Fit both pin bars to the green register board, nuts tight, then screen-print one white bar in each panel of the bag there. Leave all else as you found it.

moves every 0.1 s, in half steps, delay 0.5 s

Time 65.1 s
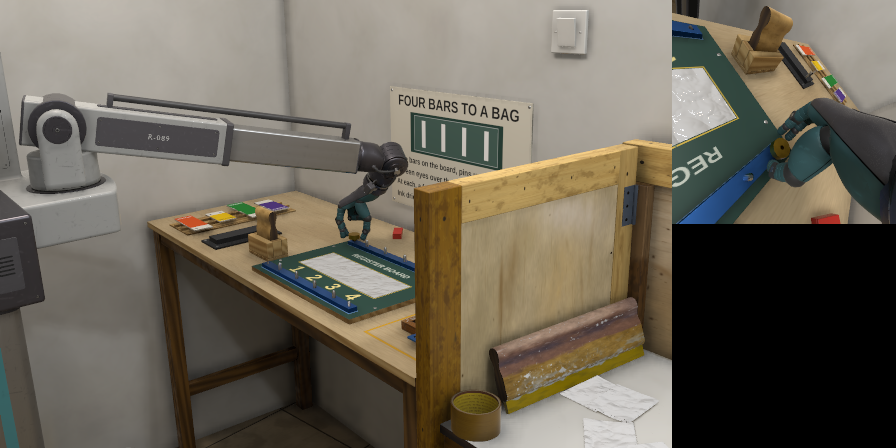C517 R506650720501600500412501547040t515520622i524575623m507575623r491532579l482532570e510594700

hold
Rt500501499
Rt500505499i500497500m500497500
R500500500500502500500t500506499i500496500m500496500
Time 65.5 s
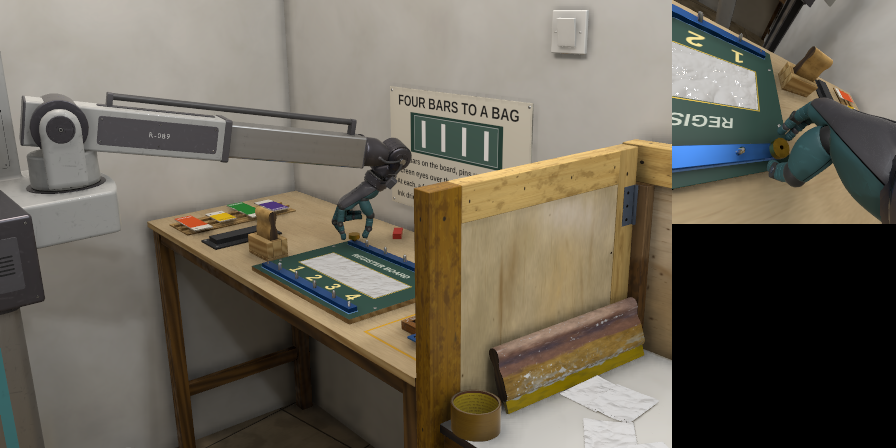C517 R507649720500600500400500496040t515520622i524575623m507575623r491532579l482532570e512594714

Rt500504500i500496500m500496500
Rt500503500i500496500m500496500
Rt500503500i500496500m500496500
Ri500496500m500496500
Rt500499500i500496500m500496500
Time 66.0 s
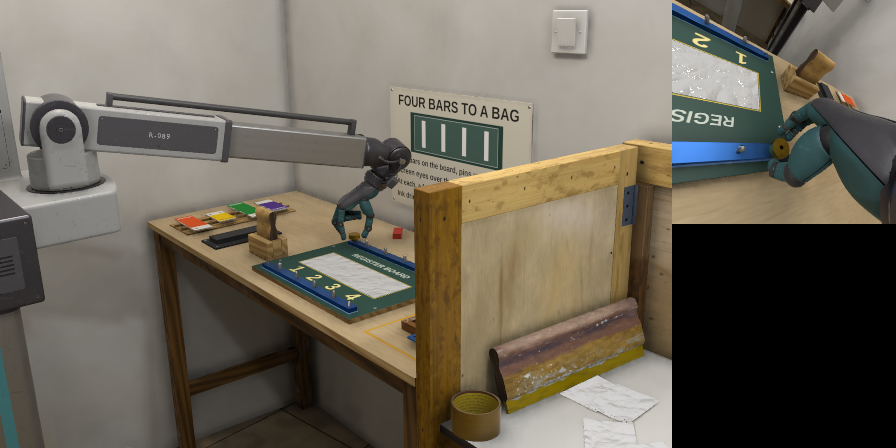C517 R506650720500600500400500497034t515523622i524573623m507573623r491532579l482532570e512595714

R500500500500502500500i500496500m500496500
R500500500500516500500i500496500m500496500
R501500498500536500500m499500500
R501500498500560500500t501507498m499498499r500499498l500500499
